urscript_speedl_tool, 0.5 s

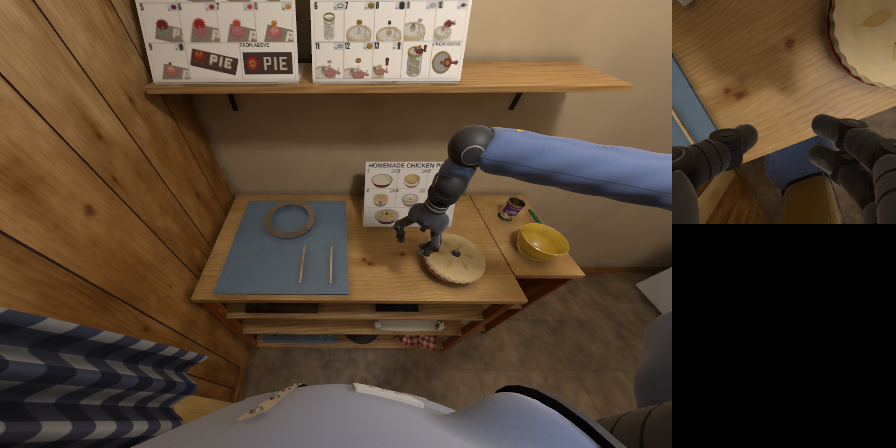R 250 616 453, -9 99 5, 87 11 -49, 48, tips 0 -36 176, 15 35 178, -15 35 178. Base. Head 0 49. Camera 838, 0 75 66, 100 1 0

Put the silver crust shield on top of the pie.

speedl(in_tool([0.003, -0.095, 0.032, -0.01, 0.00, -0.02]), a=5)
rq_move(78)
set_thumb([0.000, -0.065, 0.000])
set_index([0.000, 0.064, 0.000])
set_middle([0.000, 0.064, 0.000])
set_base([0.000, -0.001, 0.002])
set_head([0.00, 0.00])
